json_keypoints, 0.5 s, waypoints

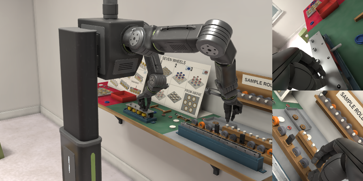R 401 -380 151, 0 0 -100, 96 29 0, 16, tips 12 25 104, 20 54 105, 5 54 106, -8 33 55, -18 33 50. L 346 129 66, 0 -1 -100, 16 -99 1, 1, tips 13 -31 104, 20 -45 105, 5 -44 105, -8 -36 47, -18 -35 43. Base. Camera -705 -1219 640, 57 78 -27, 81 -59 1
{"right": {"points": [400.9, -380.0, 270.9, 383.5, -385.5, 151.0, 418.3, -374.9, 150.9], "thumb": [12.3, 25.0, 104.3], "index": [20.1, 53.7, 105.4], "middle": [5.0, 54.1, 105.7], "ring": [-8.3, 33.5, 55.4], "little": [-18.0, 33.1, 50.2]}, "left": {"points": [346.2, 130.1, 185.8, 347.5, 118.7, 65.9, 344.1, 139.7, 65.8], "thumb": [13.1, -30.7, 104.3], "index": [20.2, -45.4, 105.1], "middle": [4.9, -43.7, 105.5], "ring": [-8.2, -35.6, 47.2], "little": [-18.3, -35.1, 42.7]}, "base": [0.0, 0.0, 0.000]}

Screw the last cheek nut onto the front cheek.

{"right": {"points": [401.3, -379.6, 271.0, 383.9, -385.2, 151.0, 418.7, -374.6, 151.0], "thumb": [12.3, 24.6, 104.4], "index": [20.1, 53.8, 105.3], "middle": [5.0, 54.2, 105.7], "ring": [-8.3, 33.4, 55.3], "little": [-17.8, 33.1, 50.3]}, "left": {"points": [346.4, 128.8, 186.3, 346.7, 118.9, 66.3, 344.8, 138.8, 66.3], "thumb": [11.4, -33.7, 103.5], "index": [20.3, -43.7, 104.2], "middle": [4.9, -43.5, 104.5], "ring": [-8.3, -35.0, 47.7], "little": [-17.8, -34.3, 43.1]}, "base": [0.0, 0.1, 0.000]}
